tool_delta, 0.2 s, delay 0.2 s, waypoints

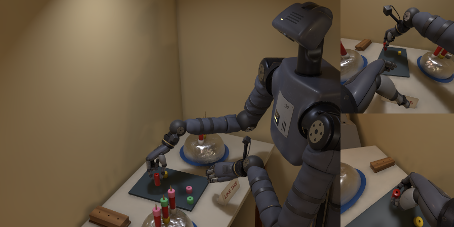R -129 1008 1316, 1 91 -40, -100 0 -3, 9, tips 15 30 125, 15 63 126, 7 44 69, -10 41 61, -22 40 56. L 147 981 1286, 7 75 66, 99 0 -11, 96, tips 15 12 123, 21 -106 124, 4 -106 125, -13 -107 122, -28 -104 102. Camera 1907, -3 48 88, 100 7 0

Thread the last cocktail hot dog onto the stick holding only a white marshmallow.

R465453426500500499491t501505499i501495499m500500501r500500500l500500500 L500500500
